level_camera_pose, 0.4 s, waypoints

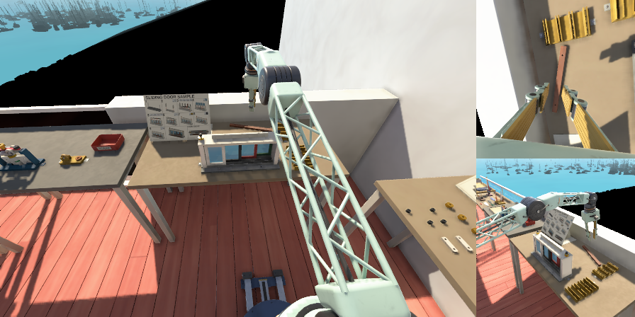R 96 591 1131, 5 99 16, -23 17 -96, 37. Base. Camera 782, 0 69 72, 100 0 0
R524648533505599516477517404037 B500500500

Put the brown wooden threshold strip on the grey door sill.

R523677535504598518477519405037
